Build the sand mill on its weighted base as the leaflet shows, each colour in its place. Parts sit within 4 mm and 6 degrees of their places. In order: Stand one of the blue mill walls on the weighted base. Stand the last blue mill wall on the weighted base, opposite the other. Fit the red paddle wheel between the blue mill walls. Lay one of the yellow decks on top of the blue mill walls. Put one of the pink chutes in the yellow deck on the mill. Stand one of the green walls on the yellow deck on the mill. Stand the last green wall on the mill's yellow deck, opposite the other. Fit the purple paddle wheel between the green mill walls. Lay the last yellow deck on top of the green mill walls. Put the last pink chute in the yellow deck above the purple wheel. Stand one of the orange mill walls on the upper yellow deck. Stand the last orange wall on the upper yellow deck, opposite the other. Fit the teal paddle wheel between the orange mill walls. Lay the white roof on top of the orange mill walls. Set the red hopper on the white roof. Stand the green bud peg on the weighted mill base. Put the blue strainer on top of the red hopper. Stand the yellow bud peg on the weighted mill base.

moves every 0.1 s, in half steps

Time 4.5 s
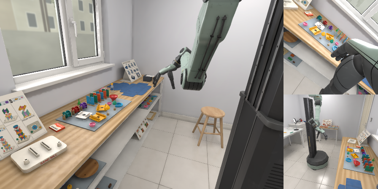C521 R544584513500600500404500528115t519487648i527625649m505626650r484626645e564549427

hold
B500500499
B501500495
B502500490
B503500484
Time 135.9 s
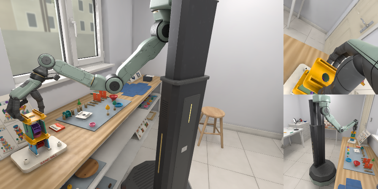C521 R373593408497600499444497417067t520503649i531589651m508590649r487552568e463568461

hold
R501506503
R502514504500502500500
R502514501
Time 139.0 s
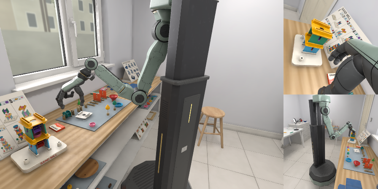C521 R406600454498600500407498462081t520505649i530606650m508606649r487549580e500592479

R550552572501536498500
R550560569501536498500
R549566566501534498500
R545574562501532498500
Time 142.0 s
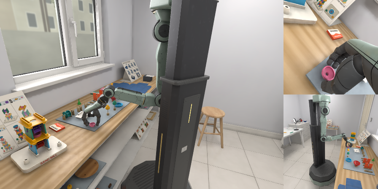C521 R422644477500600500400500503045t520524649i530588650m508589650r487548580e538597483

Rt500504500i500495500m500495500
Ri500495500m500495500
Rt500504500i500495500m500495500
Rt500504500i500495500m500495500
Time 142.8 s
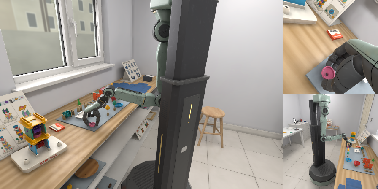C521 R422644477500600500400500503035t520527649i531581650m508582650r487548579e538597483

R500498500m500498500
R500488500t501507499i500496499m500497499r500500496
R500472500500502500500t501506499m500496499
R496450495500504500500i499496499r500500497
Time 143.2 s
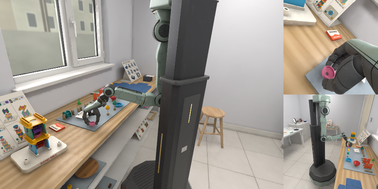C521 R422641477500600500400500504034t519528648i531581650m508582650r487548574e538597483

R493430489500504500500r500501497
R483418478500508500500
R476412467500512500500
R468414455501514498500m500497499r500501498
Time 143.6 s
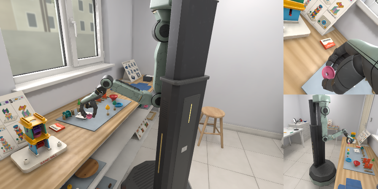C521 R419624472499600500401499510034t520528648i531581650m508582650r487549571e530597483

R462420447499516497500
R458426442498516499500
R455432438500518500500
R453438435500518500500
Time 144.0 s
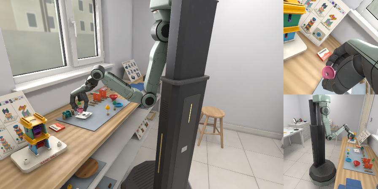C521 R410608460500600500403500523034t520528648i531581650m508582650r487550570e512595478

R450442431500518500500
R447448429500518500500
R446452426498518499500
R446458426498518499500
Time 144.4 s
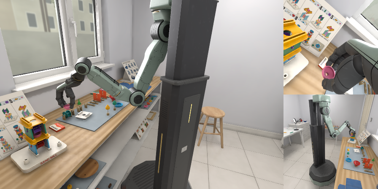C521 R398596444500600500407500537034t520528648i531581650m508582650r487550570e493588466

R447462424500516500500
R444466422500516500500
R442472421500516500500
R443480420499514502500
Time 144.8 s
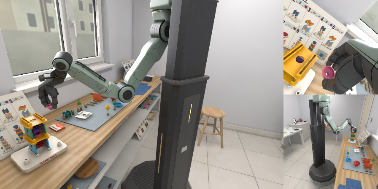C521 R386589427501600500413501549034t520528648i531581650m508582650r487550570e478576452

R445488421501512503500
R452500432499508502500
R463512448499504502500
R477522472
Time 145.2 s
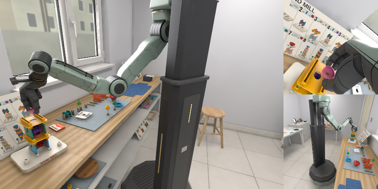C521 R375589412501600501416500555034t520528648i531581650m508582650r487550570e469565442

R492524490
R500518500
hold
hold
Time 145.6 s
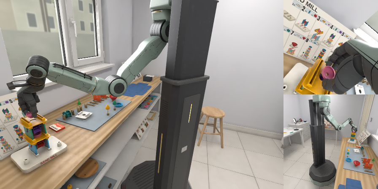C521 R374592411500600500416500555034t520528648i531581650m508582650r487550570e469565442

hold
R501504498
R501506498503500499500
R503508499
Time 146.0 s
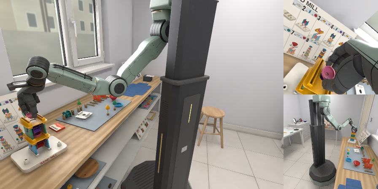C521 R374593410500600501416500555034t520528648i531581650m508582650r487550570e469565442

R503508499
R502518501
R500526500
R500522500
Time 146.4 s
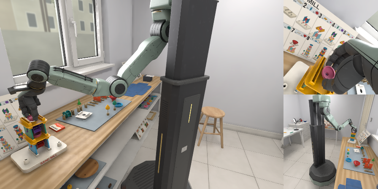C521 R375597410500600502416500555034t520528648i531581650m508582650r487550570e470566442

R500510500
hold
Rt502507499r500501499
hold
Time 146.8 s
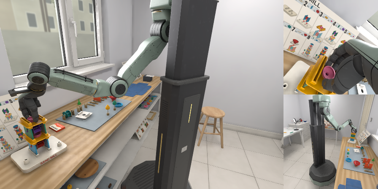C521 R375598410500600501416499555034t520528648i531581650m508582650r487550569e471566442

R500502500
Rt501505499i500497499m500498499
R500500500t500502500i500499500m500499500
R500498500t500499500i500501500m500501500
hold
Rt500499500i500501500m500501500
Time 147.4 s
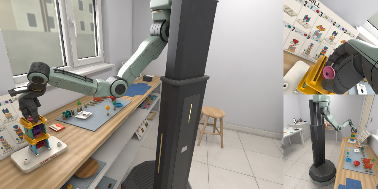C521 R375598410500600501416499555037t520526649i531583650m508583650r487551569e471566442

Rt500499500i500501500m500501500
R500496500t500497500i500503500m500503500
R500482500t500495500i500506500m500507500r500499503
R501468503t500496500r500499506
R501466510t499499500i500504500r500497508
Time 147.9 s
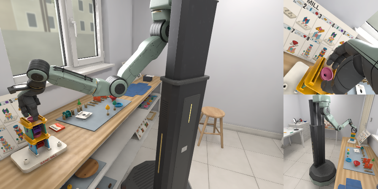C521 R375594410500600501416499555047t520522649i531588650m508589650r487550572e470565442

R505474524r500499506
R510484550502502501500r500499505
R515494576501504503500
R517500596500508504500
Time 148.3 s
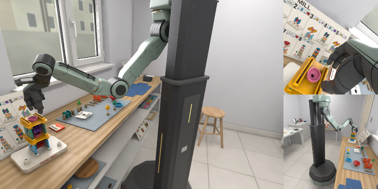C521 R377590421499600502417498556048t519523649i531590650m508590650r487549579e472570447

R519502605500512504500
R521506606501516503500
R519508605501518503500
R519508605502520504500
